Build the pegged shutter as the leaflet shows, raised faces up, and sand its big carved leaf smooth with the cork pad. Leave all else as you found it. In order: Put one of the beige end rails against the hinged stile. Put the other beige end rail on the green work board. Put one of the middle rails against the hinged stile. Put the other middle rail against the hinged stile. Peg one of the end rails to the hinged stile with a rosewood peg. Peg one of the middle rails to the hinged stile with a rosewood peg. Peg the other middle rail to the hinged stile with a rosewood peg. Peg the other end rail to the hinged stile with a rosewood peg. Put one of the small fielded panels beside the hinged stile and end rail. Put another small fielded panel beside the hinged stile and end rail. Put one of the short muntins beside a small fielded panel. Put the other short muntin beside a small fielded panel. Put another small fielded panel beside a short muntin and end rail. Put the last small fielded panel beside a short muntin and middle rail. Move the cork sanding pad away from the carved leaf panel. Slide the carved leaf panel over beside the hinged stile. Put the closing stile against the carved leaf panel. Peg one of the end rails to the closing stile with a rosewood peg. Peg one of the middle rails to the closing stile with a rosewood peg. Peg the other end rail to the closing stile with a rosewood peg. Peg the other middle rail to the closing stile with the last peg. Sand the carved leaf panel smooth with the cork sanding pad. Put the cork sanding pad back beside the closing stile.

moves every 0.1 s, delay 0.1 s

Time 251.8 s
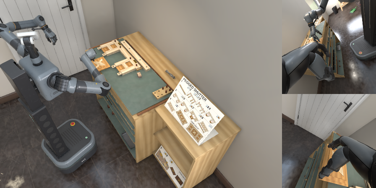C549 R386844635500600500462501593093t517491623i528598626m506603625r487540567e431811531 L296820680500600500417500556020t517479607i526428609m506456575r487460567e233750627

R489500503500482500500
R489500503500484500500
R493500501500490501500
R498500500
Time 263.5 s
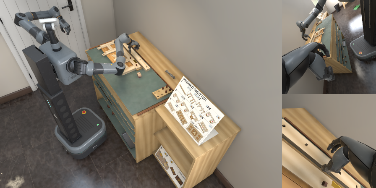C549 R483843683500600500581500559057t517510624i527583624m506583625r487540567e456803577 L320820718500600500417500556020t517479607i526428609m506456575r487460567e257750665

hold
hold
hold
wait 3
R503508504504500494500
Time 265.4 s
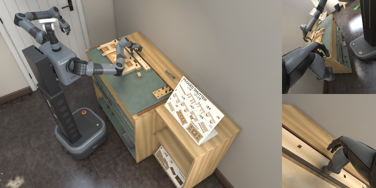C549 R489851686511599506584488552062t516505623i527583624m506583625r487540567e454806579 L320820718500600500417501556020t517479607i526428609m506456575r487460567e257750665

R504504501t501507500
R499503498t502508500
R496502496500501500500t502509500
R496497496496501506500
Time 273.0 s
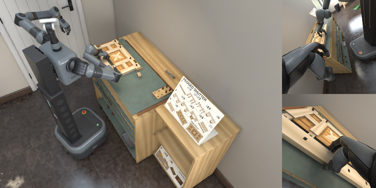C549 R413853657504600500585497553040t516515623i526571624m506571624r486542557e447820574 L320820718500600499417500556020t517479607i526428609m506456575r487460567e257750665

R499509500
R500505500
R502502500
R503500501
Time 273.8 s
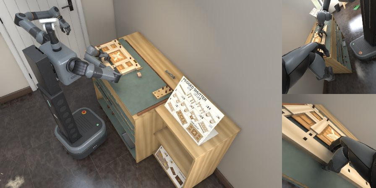C549 R415857658504600500585496553040t516515623i526571624m506571624r486542557e447821573 L320820718500600500417500556020t517479607i526428609m506456575r487460567e257750665

R505499503
R505499502e502496501
R503499501e503496501
hold
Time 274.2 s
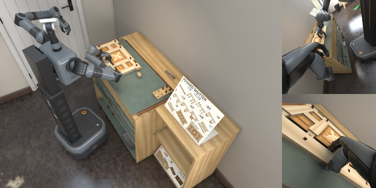C549 R417856660504600500585496553040t516515624i526571624m506571624r486542557e447820573 L320820718500600500417500556020t517479607i526428609m506456575r487460567e257750665

hold
R500499500
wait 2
R500500500t502518497i499491498m500492497
Rt500499500i500499500m500499500
Ri500501500m500501500
Rt500499500i500502500m500502500
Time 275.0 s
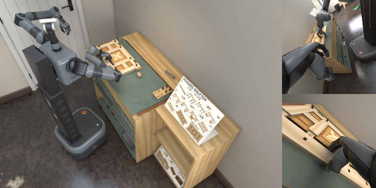C549 R417857660504600500585496553043t517512624i526572625m506571625r486542557e448819573 L320820718500600500417500556020t517479607i526428609m506456575r487460567e257750665

Rt500499500i500502500m500503500
Rt500499500i500503500m500504500
Rt500495500i501509500m500511500r500499504
Rt500497500m500513500r500499505
Rt501500500m500513500r500499505
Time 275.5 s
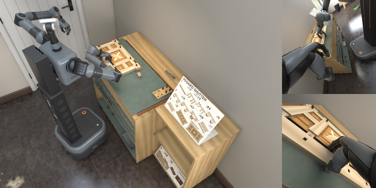C549 R417856660504600500585496553053t516509624i526579625m506577624r487542559e448819573 L320820718500600500417501556020t517479607i526428609m506456575r487460567e257750665

Rm500512500r500499505
R501499500502500497500t500502500i500501500m500511500r500499505
R500495499506500492500i500501500m500511501
R498493498508501489500r500500502
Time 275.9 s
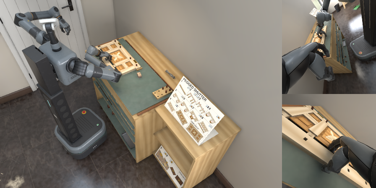C549 R417855659508600503585492553057t517510624i527582625m506585624r487540565e448819573 L320820718500600500417501556020t517479607i526428609m506456575r487460567e257750665

R497492498509501488500m500503501
R499493500507500490500m500495500
R505496503503500495500m500493500
R510499505m500494500
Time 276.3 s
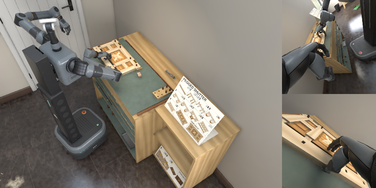C549 R417852660523596514582473550059t517510624i527583625m506588625r487540566e448819574 L320820718500600500417501556020t517479607i526428609m506456575r487460567e257750665

R512500506t500502500
R511500506e504494499
R509500505m500499500e504494500
R507500504t501503500
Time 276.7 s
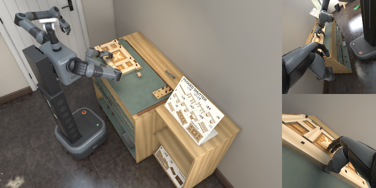C549 R421852662523596514582473550058t516509624i527583625m506584625r487540566e449817574 L320820718500600500417500556020t517479607i526428609m506456575r487460567e257750665

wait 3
Rt500503500
hold
hold
R499498499
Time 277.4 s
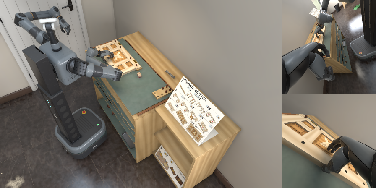C549 R423852663523596514582473550057t517510624i527583625m506583625r487540566e449816574 L320820718500600500417501556020t517479607i526428609m506456575r487460567e257750665

R497495498t501503500
R498487499
R501479501t500501500
R502477501t500499500
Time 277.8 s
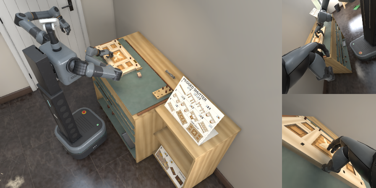C549 R422848663523596514582473550054t517512624i527583625m506583625r487540566e449816575 L320820718500600500417500556020t517479607i526428609m506456575r487460567e257750665

R501479501
R501488500
R500495500
Rt500499500
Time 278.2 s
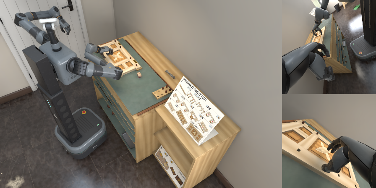C549 R423841663523596514582473550055t517511624i527583625m506583625r487540566e450814576 L320820718500600499417500556020t517479607i526428609m506456575r487460567e257750665

R500500500
Re502496501
Rt499497501i500503501m500495498
Rt500490501i501511502m500482489
Rt500483500i502516501m500468473
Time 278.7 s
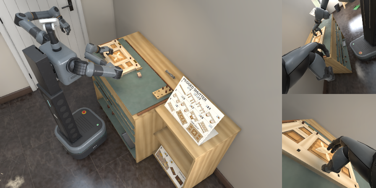C549 R423841663523596514582473550056t517510624i527584625m506582624r487540566e451813576 L320820718500600500417500556020t517479607i526428609m506456575r487460567e257750665

Rt500481498i501515499m500468462
Rt500486497i501511497m500481464
hold
hold
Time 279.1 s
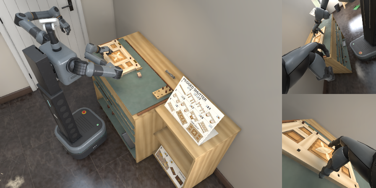C549 R423841663523596514582473550067t517490623i529602625m506545585r487540566e451813576 L320820718500600500417500556020t517479607i526428609m506456575r487460567e257750665

Rm500500497
hold
Rm500500499
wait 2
R514499489500501501500t500510502i500499500
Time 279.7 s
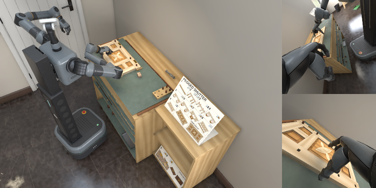C549 R423841663523596514582473550069t517487622i529601625m506544575r487540566e451813576 L320820718500600500417500556020t517479607i526428609m506456575r487460567e257750665

R528499478500502501500t500515502i499493500
R538500471499503502500t500517501i499491499
R542500467499504503500t500512500i499492499e515488453
R542499467499504502500t500511500i499492499e514483451
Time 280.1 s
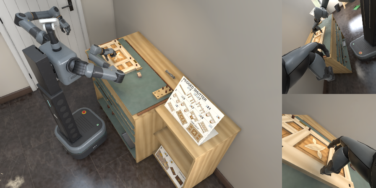C549 R435841654521597512585476547048t517503624i528592625m506544575r487540566e455812565 L320820718500600499417501556020t517479607i526428609m506456575r487460567e257750665

R542499467499504502500t500513500i499489500e510481450
R541499467499504502500t500514500i499488500e506480451
R542499467499504502500i499488500
R543500467499503503500t500507500i499488500
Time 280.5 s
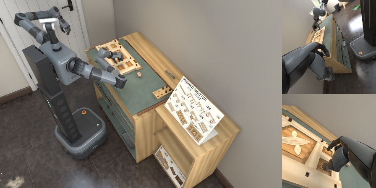C549 R453841639518598510588479543027t517518624i526579625m506544575r487540566e460804543 L320820718500600499417501556020t517479607i526428609m506456575r487460567e257750665

R543500467499503503500t500506500i499488500
R542499467498504502500t500507500i500495500e495468461
R542499467498504502500t500503500i500495500e493465465
R543499467499504502500i500499500e491462469
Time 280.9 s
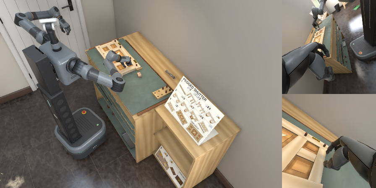C549 R472841625514599507591484538013t517526624i525568625m506544575r487540566e459792524 L320820718500600499417501556020t517479607i526428609m506456575r487460567e257750665

R543499467499504502500t500505498i499492498m500500499
R543499466499504502500t500501500i500499500m500499500
R543499467499504502500t500504499i499496499m500500499
R543499467499504503500t501509498i500492497m500500497r500500497
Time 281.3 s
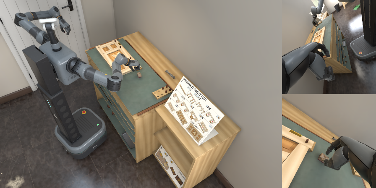C549 R490841611511599505593488533008t517528623i525563624m506544575r487540566e454777512 L320820718500600499417501556020t517479607i526428609m506456575r487460567e257750665

R543500467499504503500t500499500i500502500m500500501r500500501
R542499467499503502500m500500501r500500501
R542499467499503502500m500500502
R543499467499504502500t500498501i500502501
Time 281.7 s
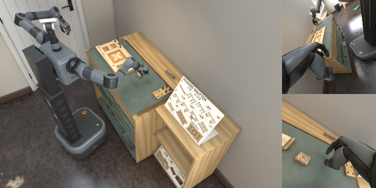C549 R509840597507600503595492529008t517529623i525564624m506544575r487540567e450767508 L320820718500600499417501556020t517479607i526428609m506456575r487460567e257750665

R543500466499504502500
R542500467499504502500
R543499467499504502500
R543499467499504502500
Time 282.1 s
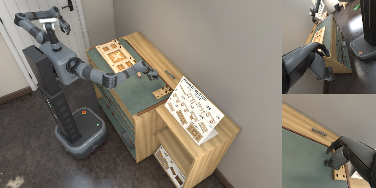C549 R528840583504600501597496523010t517528624i525565625m506544575r487540567e449764507 L320820718500600500417501556020t517479607i526428609m506456575r487460567e257750665

R541500468499504502500
R535500473499503502500
R528499479499502501500
R515499488
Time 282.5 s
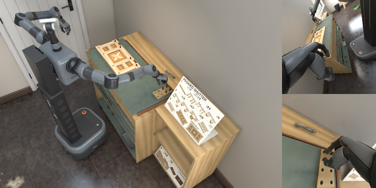C549 R544841570500600500598500519010t517528624i525565625m506544575r487540567e451768509 L320820718500600500417500556020t517479607i526428609m506456575r487460567e257750665

hold
hold
hold
R500500500500501500500
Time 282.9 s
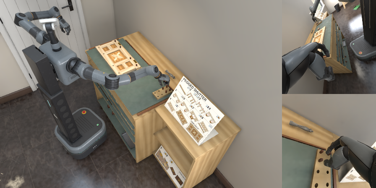C549 R546840568500600499598500518010t517528624i525565625m506544575r487540567e452770510 L320820718500600500417501556020t517479607i526428609m506456575r487460567e257750665

hold
hold
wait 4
R500500501
hold
